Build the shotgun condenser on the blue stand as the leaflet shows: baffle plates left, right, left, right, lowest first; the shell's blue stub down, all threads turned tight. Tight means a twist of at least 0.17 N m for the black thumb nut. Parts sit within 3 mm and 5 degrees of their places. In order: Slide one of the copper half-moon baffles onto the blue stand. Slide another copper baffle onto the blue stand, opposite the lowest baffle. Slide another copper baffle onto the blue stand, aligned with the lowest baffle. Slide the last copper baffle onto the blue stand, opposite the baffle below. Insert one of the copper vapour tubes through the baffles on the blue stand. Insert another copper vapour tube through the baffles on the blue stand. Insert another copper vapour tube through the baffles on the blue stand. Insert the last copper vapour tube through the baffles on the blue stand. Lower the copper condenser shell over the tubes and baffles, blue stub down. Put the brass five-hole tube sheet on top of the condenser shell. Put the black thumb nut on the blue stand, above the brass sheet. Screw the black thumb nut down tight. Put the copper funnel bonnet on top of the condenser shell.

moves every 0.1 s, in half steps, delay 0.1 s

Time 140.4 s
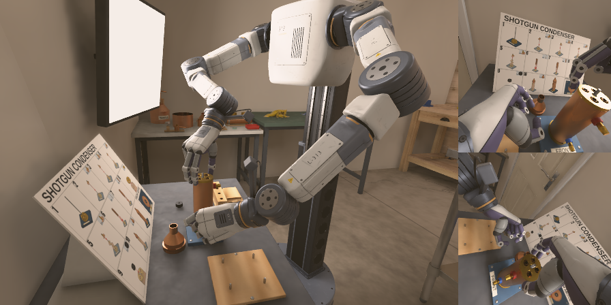C517 R482566413497600498444496417065t515507625i524587626m506586625r490542558l478541552e467498510 L485588390471564571592500539012t518472607i518434608m506457574r490460566l479461559e577500375

Rr500499504l500500504
Rr500500503l500500502
Rr500500502l500500502
Rt500501500r500500502
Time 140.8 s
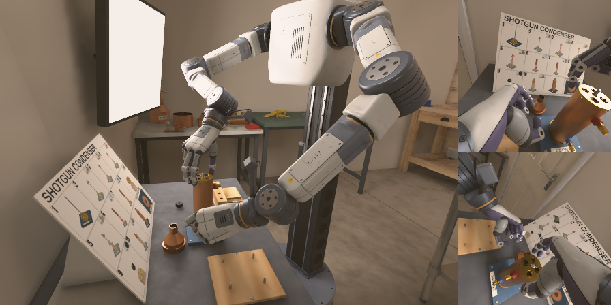C517 R482566413497600498444496417068t515505625i524588626m506588625r490541564l478540558e467498510 L485588390471564571592500539012t518472607i518434608m506457574r490460566l479461559e577500375

Rr500500502
Rl501500501
Rr500499501l501500501
Rr500499501
R500488500l500499501e494488499
R500464500e489476498
R487450502t500511500i500489500m500488500e482468506
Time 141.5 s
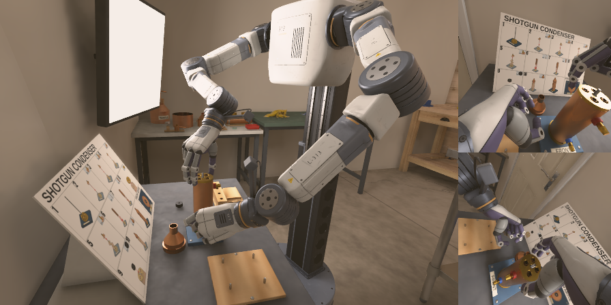C517 R482565413497600498444496417067t515506625i524588626m506588625r490540566l479539559e467497510 L485588390471564571592500539012t518472607i518434608m506457574r490460566l479461559e577500375

R465454506500498500500
R441482518500496500500t500510500i500489500m500488500
R433518534502494499500t500503500
R438552551502494499500t500503500i500496500
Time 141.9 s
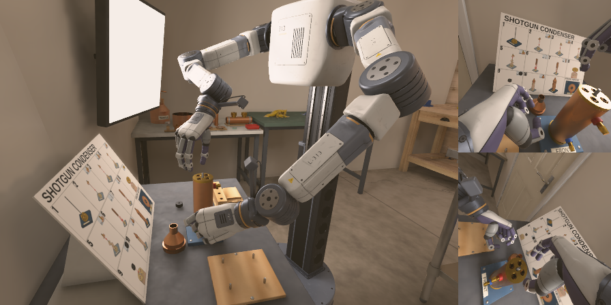C517 R473557415497600498446496416043t515517625i524576626m506574626r490540566l478539560e462492516 L485588390471564571592500539012t518472607i518434608m506457574r490460566l479461559e577500375

R457572559502494499500t500503500e490522554
R472584563502494499500t500505499i500496499m500497499e496528552
R478584561t500502500i500499500m500500499e501530549
R479586563500496497500i500501500m500501500e504532549
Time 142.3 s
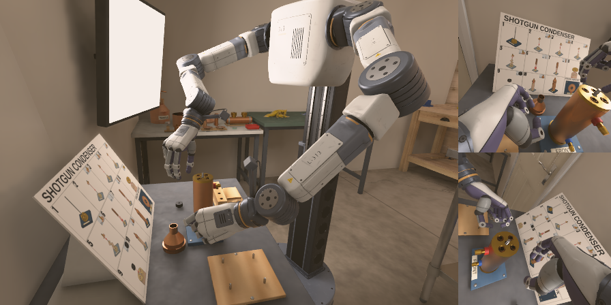C517 R465572427498600499450498414036t515521624i524572625m506571625r490540566l478539560e461497527 L485588390471564571592500538012t518472607i518434608m506457574r490460566l479461559e577500375

R477586564502494499500e507530547
R475584563502494499500e509530543
R478580561500494500500e510528537
R480572554500496500500
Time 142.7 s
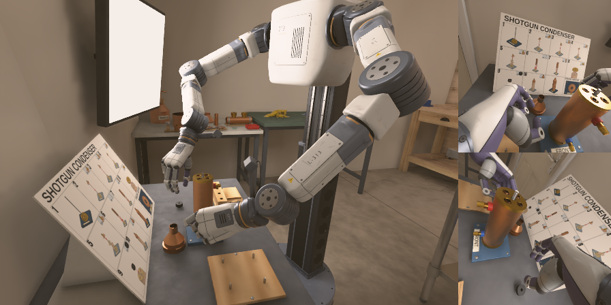C517 R460590440499600500453499412038t515521625i524573625m506573625r490540566l478539560e463504536 L485588390471564571592500539012t518472607i518434608m506457574r490460566l479461559e577500375

R485554541502496499500
R491532524
hold
R500502500
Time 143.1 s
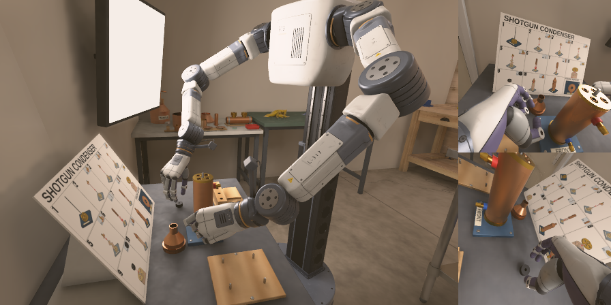C517 R457600448500600500455500411038t515521625i524573625m506573625r490540566l478539560e464506539 L485588390471564571592500539012t518472607i518434608m506457574r490460566l479461559e577500375

hold
R500500500
R500502500
R500516500
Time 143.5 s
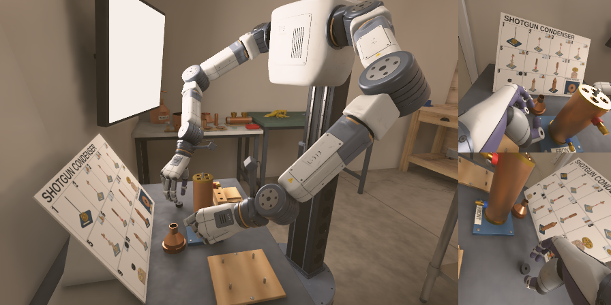C517 R457600448499600500455500411038t515521625i524573625m506573625r490540566l478539560e464506539 L485588390471564571592500539012t518472607i518434608m506457574r490460566l479461559e577500375

R502532499
R502538499
R499532498
R498518501
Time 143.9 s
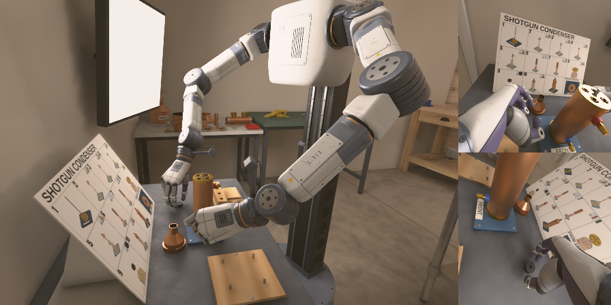C517 R457607447500600500455500411038t515521625i524573625m506573625r490540566l478539560e467510537 L485588390471564571592500539012t518472607i518434608m506457574r490460566l479461559e577500375

R500506500
hold
Rt500506500i500495500m500495500
hold
Rt500506500i500495500m500495500
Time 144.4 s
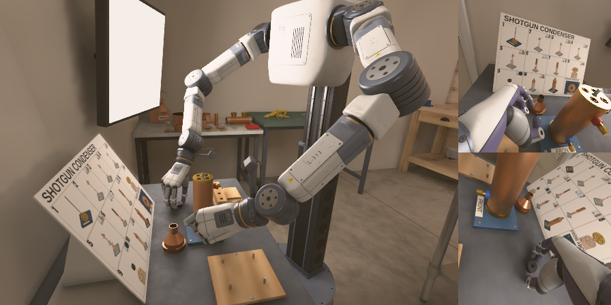C517 R457607447499600500455500411032t515524625i524571625m506570625r490540566l478539560e467511537 L485588390471564571592500539012t518472607i518434608m506457574r490460566l479461559e577500375

Rt500505500i500495500m500495500
Rt500505500i500495500m500495500
Rt500505500i500495500m500495500
Rt500500499i500499500m500495500
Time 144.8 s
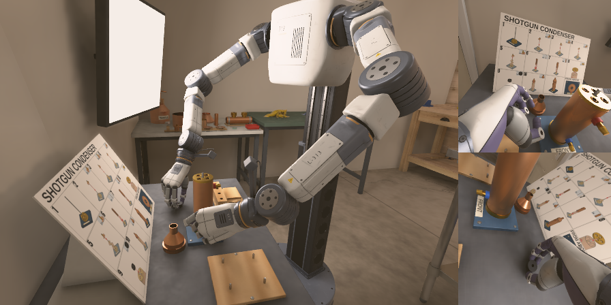C517 R457607447499600500455500411021t515529625i524565626m506564625r490540566l478539560e467511537 L485588390471564571592500539012t518472607i518434608m506457574r490460566l479461559e577500375

Rm500495500
Rt501508498i499496499m500498499
Rt501516496i499493498m500497497r500500498l501501498
Rm500497498r500500497
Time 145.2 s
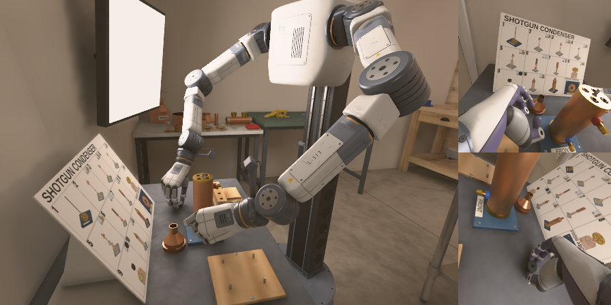C517 R457607447499600500455500411018t515530624i524564626m506562626r490540566l478539559e467511537 L485588390471564571592500539012t518472607i518434608m506457574r490460566l479461559e577500375

Rt501514496i499492498m500495498r500500497l501501497
Rt502514496i499491497m500494498r500500497
Rt503515496r500500497l500500498
Rr500500497l500500498
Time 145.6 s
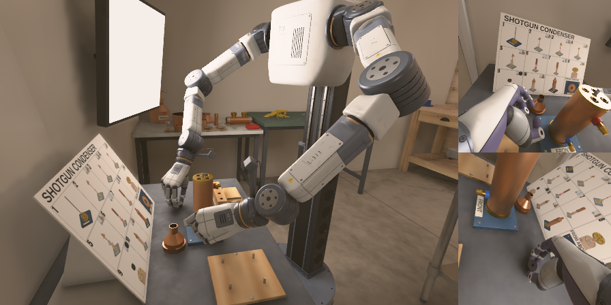C517 R457607447499600500455500411017t514531624i524564625m507562625r490540562l479540556e467511537 L485588390471564571592500539012t518472607i518434608m506457574r490460566l479461559e577500375

Ri498491497r500500497l500500498
R500486500t503516495i498490497m499494497l500501498
R500464500m499493497r500501497l500501498
R502442493499490498500t503517495l500501498e472456509
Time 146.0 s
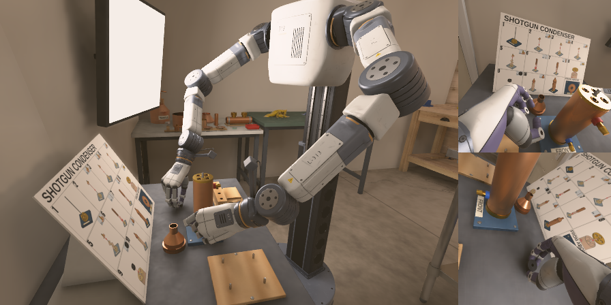C517 R457605447499600500455500411016t514532624i524564625m506561625r490540559l479541553e466509538 L485588390471564571592500539012t518472607i518434608m506457574r490460566l479461559e577500375

R511432484499472498500i498489497m500494498l500501498e461434494
R518424474500456500500t503519494r499501499e455410473
R525420469500444500500i498488496m500493497e456386448
R525422467500444500500t503519493i497487496r499502499
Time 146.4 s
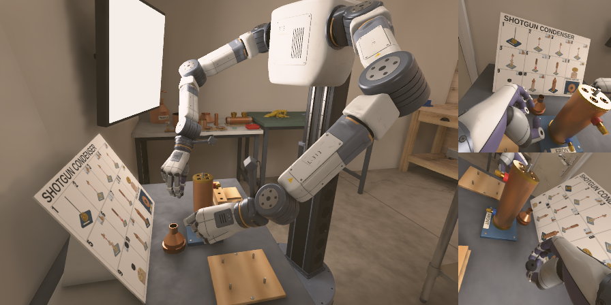C517 R460591444499600499476499403016t515532624i525565626m506561625r490542556l478542551e458492533 L485588390471564571592500538012t518472607i518434608m506457574r490460566l479461559e577500375

R521432472502448499500
R517438473500454500500
R505448479498466501500e523380396 Le500502500
R503466488500480500500e517432443
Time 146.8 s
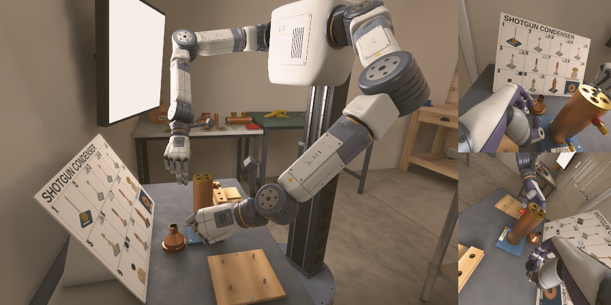C517 R464577437499600498511499401016t515532624i524565626m506561625r489543556l478542551e457465513 L485588390471564571592500538012t518472607i518434608m506457574r490460566l479461559e577501375

R506482498503486498500e508474477
R505486496502488499500e502488493
R504486495500488500500e502492493
R506484491500488500500e504486492
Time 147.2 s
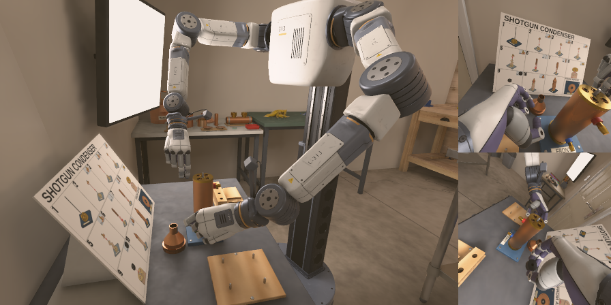C517 R465573436500600499522499402016t515532624i524565626m506561625r489543556l478542551e459460510 L484588390471564571592500538012t518472607i518434608m506457574r490460566l479461559e577500375

R506484491500490500500e504486495
R504484492500490500500e502490496
R504486495502488499500e504490492
R504482495500488500500e504486492
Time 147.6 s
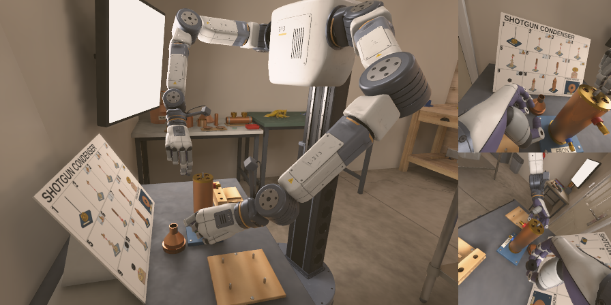C517 R466570435500600499530500405016t515532624i524565626m506561625r489543556l478542551e459458509 L485588390471564571592500538012t518472607i518434608m506457574r490460566l479461559e577500375

R507478490500482500500e506486491
R518460474500464500500e511480482
R529446459500448500500e515484474
R537452445500440500500e518508467
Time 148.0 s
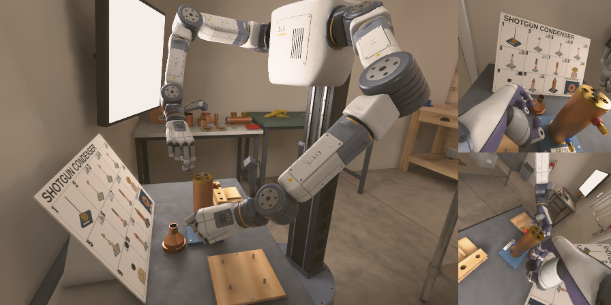C517 R469563431499600499548500412016t515532624i524565626m506561625r489543556l478542551e461455505 L484588390471564571592500538012t518472607i518434608m506457574r490460566l479461559e577500375

R544470438500438500500e522538456
R544488435500442500500e532556446 Le500502500
R544496435500448500500e539566442
R536500448500458500500e539558452
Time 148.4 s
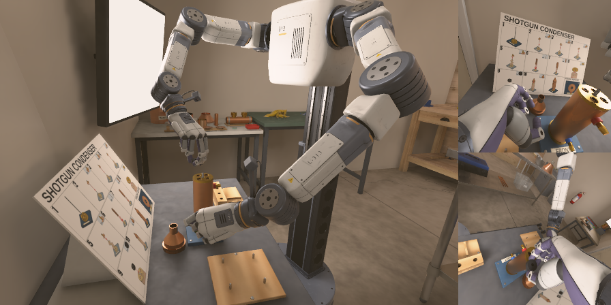C517 R477557419499600499580500440016t515532624i524565626m506561625r489543556l478542551e468464495 L485588390471564571592500539012t518472607i518434608m506457574r490460566l479461559e577501375

R527500465500472500500e531542465
R511500484500486500500e517522483
hold
R498500501
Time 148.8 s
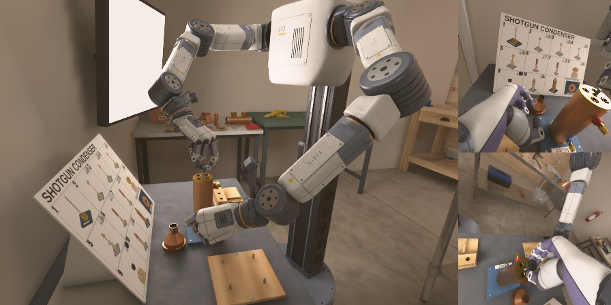C517 R482557412499600499589500455016t515532624i524565626m506561625r489543556l478542551e472470490 L485588390471564571592500538012t518472607i518434608m506457574r490460566l479461559e577501375

Rt502518494i498486496m500494498
hold
hold
R499500498503500500500
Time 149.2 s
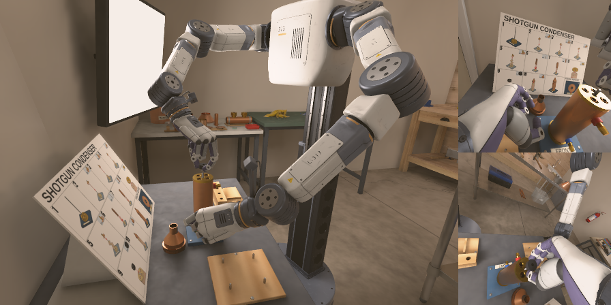C517 R482557412500600499589500455016t515532624i524565626m506561625r489543556l478542551e472470490 L485588390471564571592500538012t518472607i518434608m506457574r490460566l479461559e577501375

R496502495504500499500
hold
hold
hold
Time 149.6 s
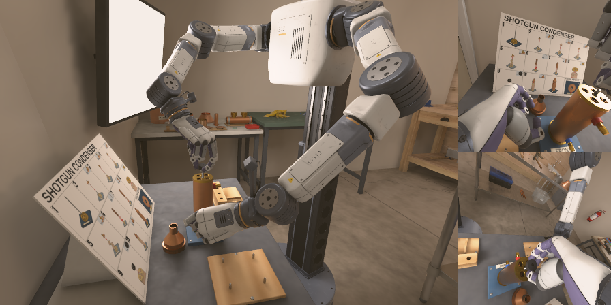C517 R481558412500600501589501455016t514532624i524565626m506561625r489543556l478542551e473471488 L485588390471564571592500539012t518472607i518434608m506457574r490460566l479461559e577501375

hold
R498504501502500499500e501514502
R497508500e503520500
R500512500e502522499
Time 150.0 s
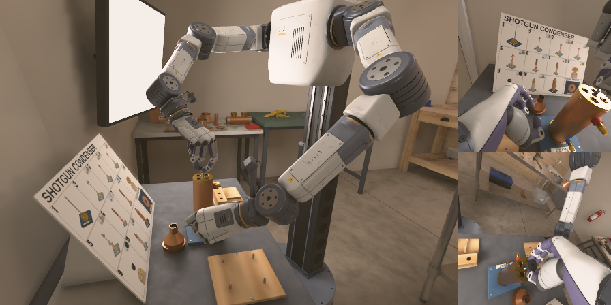C517 R481559412501600502589500455016t514532624i524565626m506561625r489543556l478542551e474474489 L485588390471564571592500539012t518472607i518434608m506457574r490460566l479461559e577501375

R500510500501500502500e501514502
R500508500
hold
R500500500
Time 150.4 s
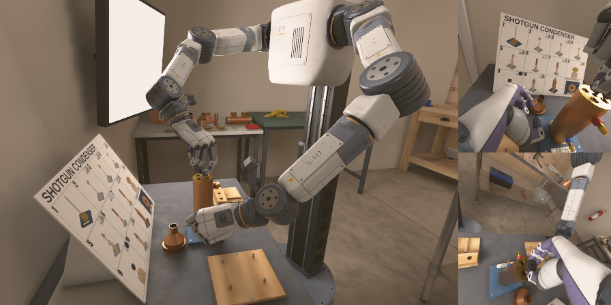C517 R481560412500600502589501455016t514532624i524565626m506561625r489543556l478542551e474476489 L485588390471564571592500539012t518472607i518434608m506457574r490460566l479461559e577501375

hold
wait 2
R500506500
R500512500502500499500
R500512500
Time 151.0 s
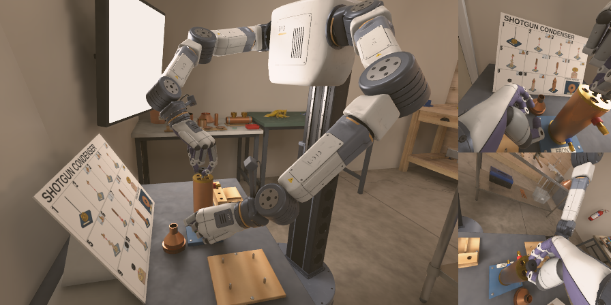C517 R481561412500600503589501455016t514532624i524565626m506561625r489543556l478542551e474477488 L485588390471564571592500538012t518472607i518434608m506457574r490460566l479461559e577501375

hold
hold
Re498508504
Re496518511
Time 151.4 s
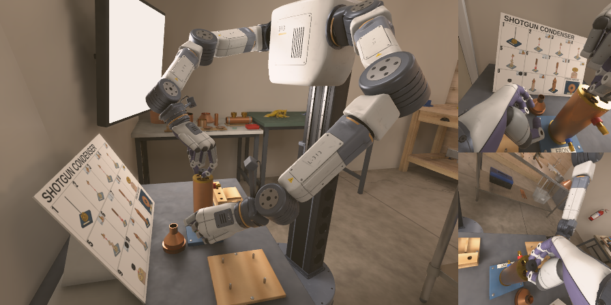C517 R481562412501600503589501455016t514532624i524564626m506561625r489543556l478542551e475477488 L485588390471564571592500539012t518472607i518434608m506457574r490460566l479461559e577501375

Re495528516
Rt503517495i498486495e496532515
Re499532516
Re501532512
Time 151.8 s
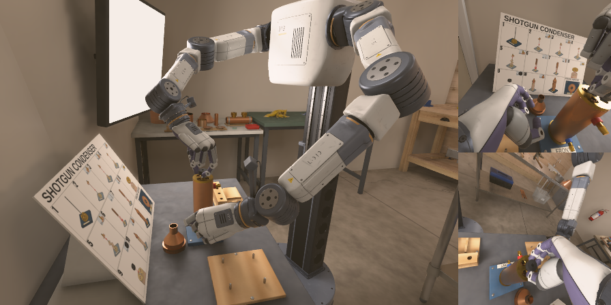C517 R482562412501600503589501455016t514531624i524564625m506560625r489543556l478542551e474484491 L485588390471564571592500539012t518472607i518434608m506457574r490460566l479461559e577501375

Re504532512
Re506534511
Re507534510
Re509536508
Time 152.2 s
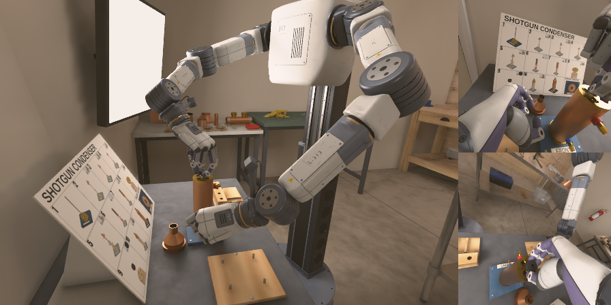C517 R482562412501600503589501455016t514531624i524563625m506560625r489543556l478542551e475490493 L485588390471564571592500538012t518472607i518434608m506457574r490460566l479461559e577501375

Re512536506
Re515534507
R498502501498526501500
R498502501497562502500e464536579
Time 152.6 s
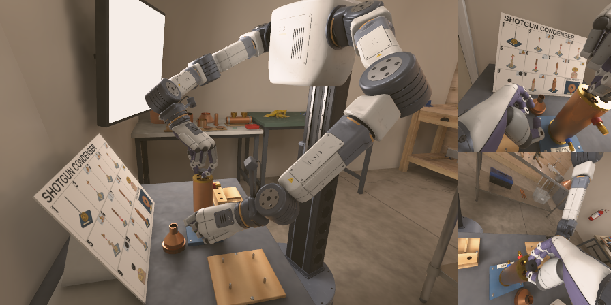C517 R481562412500600503586501449016t514531624i524563625m506560625r489543556l478542551e476497497 L485588390471564571592500539012t518472607i518434608m506457574r490460566l479461559e577501375

R500502503495584504500t504519494i498488496m500496498
R501502502494590502500
R502502499497590500500e483528567
R505502496499582498500e518562549
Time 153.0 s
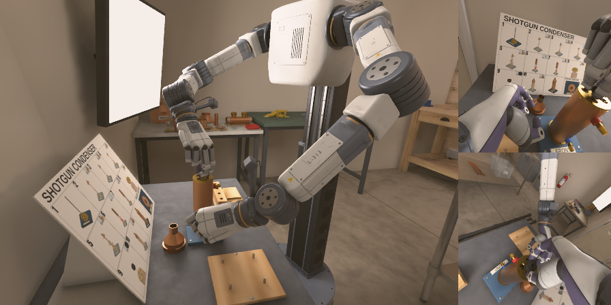C517 R481562412499600501542501409016t514531624i525563625m506560624r489543556l478542551e469503513 L485588390471564571592500538012t518472607i518434608m506457574r490460566l479461559e577501375

R507500492497564500500e564602530
R505498494497548500500e606624509
R502500493497542500500e632618490
R501500494500542500500e638594475
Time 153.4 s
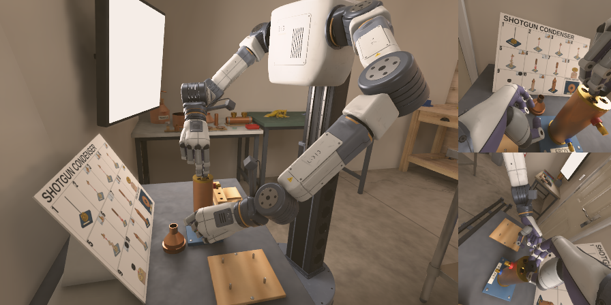C517 R481562412500600499504499400016t514530625i525562625m506559624r489543556l478542551e487525517 L484588391471564571592500538012t518472607i518434608m506457574r490460566l479461559e577501375

R501500494501540502500e631564468
R499500496500534500500e605540470
R496502495499520498500t506520494m500498500
R496502495e523506491
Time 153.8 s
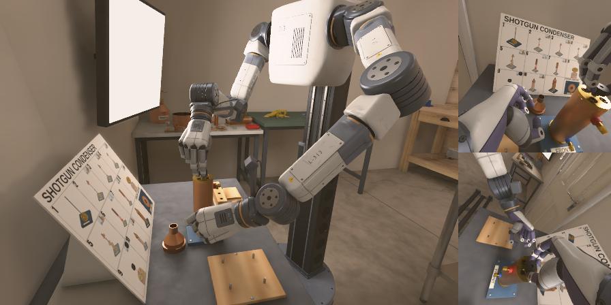C517 R481562412501600500481500402016t514530625i525562625m506559624r489543556l478542551e507534512 L485588390470564571592500539012t518472607i518434608m506457574r490460566l479461559e577501375

hold
hold
hold
Rt502511497i498494498
Rt500501500i500499500m500500499
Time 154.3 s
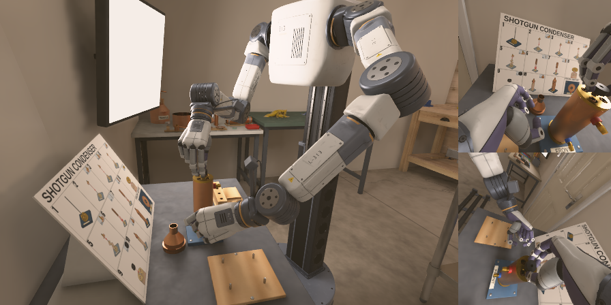C517 R481562413501600500480500402016t516530625i525562625m507559625r489543556l478542551e508535511 L485588390471564571592500538012t518472607i518434608m506457574r490460566l479461559e577501375

Rt500498500i500502500m500502500
Rt500496500i500504500m500505500
Rt500492499i500509500m500511501r500499502l500499501
Rt500493499i500507500m500510501r500498504l501498503
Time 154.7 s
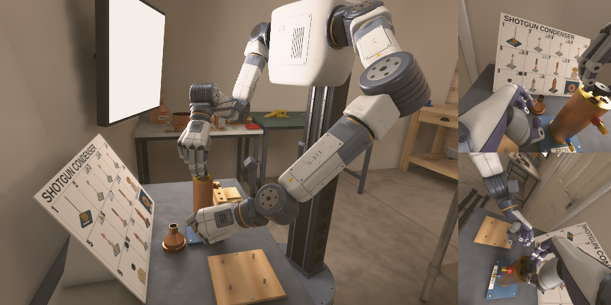C517 R480562412501600500480500402024t516525625i525566625m507562624r489543556l478542551e508535511 L485588390471564571592500539012t518472607i518434608m506457574r490460566l479461559e577501375

Rt499496499i499504500r501497505l501497504
Rt499500500i499501500m500503500r500499506l501499505
hold
Rr500501503l500500503
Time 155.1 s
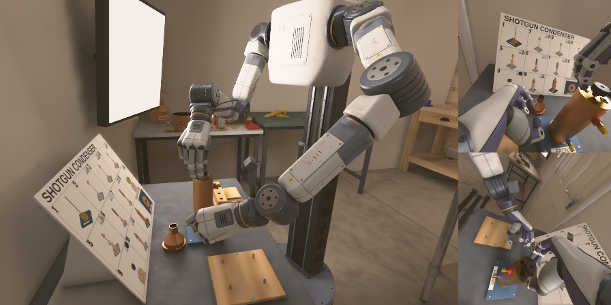C517 R481562412501600500480500402036t515521624i524571625m507571625r490540562l479539556e508535511 L485588390471564571592500539012t518472607i518434608m506457574r490460566l479461559e577501375

Rr500500502
Rr500500502l500500502
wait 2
R500476500500492500500r500499501e478492501
R501452504500482500500e452482506
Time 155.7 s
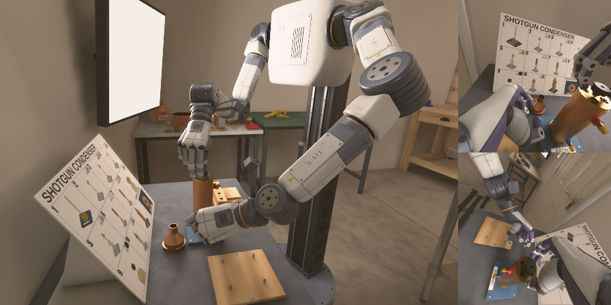C517 R481562412501600500481500402035t515521624i524571625m507572625r490541566l478539559e508535511 L485588390471564571592500539012t518472607i518434608m506457574r490460566l479461559e577501375

R500448520500480500500e439482522
R500462544500486500500e451492541
R504480576
R508492598
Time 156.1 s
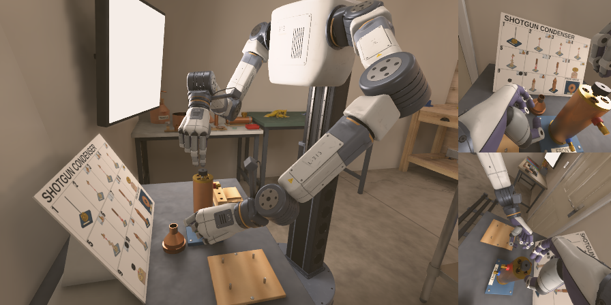C517 R481552418500600499492499400035t515521624i524571625m507572625r490540566l478539560e497533519 L484588390471564571592500539012t518472607i518434608m506457574r490460566l479461559e577501375

R510500612500502500500
R509500613500504500500e520530595
R509500613502504499500e529526593
R508500611502504499500e541524586
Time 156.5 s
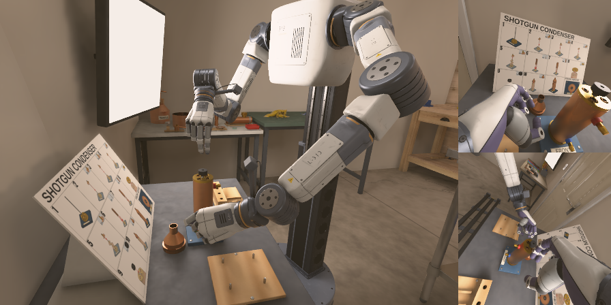C517 R483552441500600499491499400035t515521624i524571625m507572625r490540566l478539560e501539539 L485588390471564571592500538012t518472607i518434608m506457574r490460566l479461559e577501375

R508500611e560524578
R507502604501504502500e557518574
R506502585e548510562
R504502562e533504545
